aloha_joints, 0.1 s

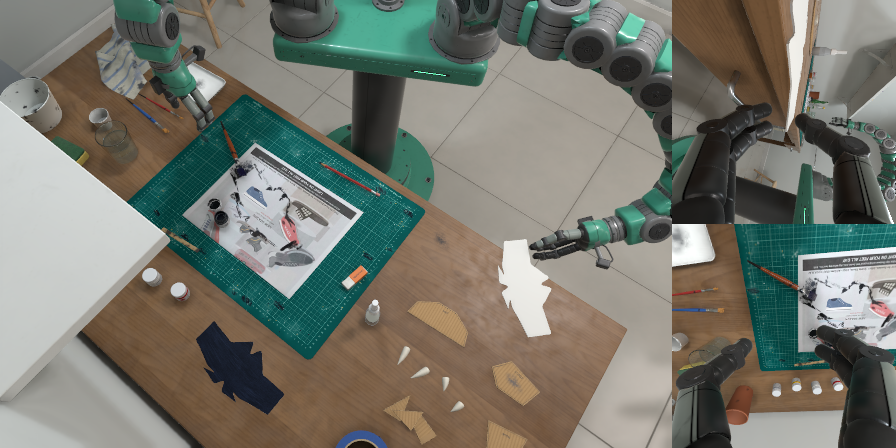R joints 10 4 12 27 -26 21 -66, 484 -365 215, 0 0 -100, 45 89 0, 71, tips 0 -45 146, 12 44 147, -12 43 146. L joints 31 26 18 14 40 35 33, 567 449 3, 34 -91 -26, 9 -24 97, 24, tips 0 21 146, 12 -21 146, -12 -20 147. Camera 1071 79 1039, -42 -9 -90, -18 98 -1
[0.542, 0.461, 0.319, 0.243, 0.701, 0.603, 0.570, 0.19, 0.000, 0.021, 0.146, 0.012, -0.021, 0.146, -0.012, -0.020, 0.147, 0.181, 0.070, 0.206, 0.465, -0.460, 0.364, -1.149, 0.56, 0.000, -0.045, 0.146, 0.012, 0.044, 0.147, -0.012, 0.043, 0.146]

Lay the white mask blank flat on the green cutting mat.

[0.526, 0.452, 0.316, 0.262, 0.706, 0.583, 0.554, 0.13, 0.000, 0.016, 0.146, 0.012, -0.017, 0.146, -0.012, -0.015, 0.147, 0.181, 0.070, 0.206, 0.465, -0.460, 0.364, -1.149, 0.56, 0.000, -0.045, 0.146, 0.012, 0.043, 0.147, -0.012, 0.043, 0.146]
